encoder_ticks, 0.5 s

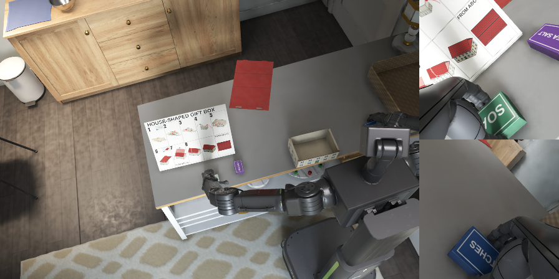R joints 35 66 -76 81 43 -17 39, 479 -415 756, 0 0 -100, 100 9 0, 52, tips 14 11 104, 18 81 106, 3 71 105, -11 72 102, -23 74 92. L joints 58 65 -109 64 -23 8 116, 483 496 758, 0 0 -100, -99 11 0, 46, tips 13 -11 105, 17 -69 106, 4 -69 105, -11 -69 102, -23 -66 92. Torso joints 773. Base. Camera -323 552 2518, 51 -6 -86, -30 -95 -12
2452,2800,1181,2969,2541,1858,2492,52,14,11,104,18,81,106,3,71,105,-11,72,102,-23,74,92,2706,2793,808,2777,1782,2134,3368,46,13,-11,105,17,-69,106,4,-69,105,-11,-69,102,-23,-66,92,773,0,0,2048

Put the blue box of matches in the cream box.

2512,2855,1146,3084,2623,1841,2390,36,13,20,103,18,77,107,3,62,104,-11,70,102,-23,71,92,2925,2866,635,2948,1675,2143,3436,31,13,-22,103,17,-61,105,4,-65,104,-11,-67,102,-23,-65,92,774,0,0,2048
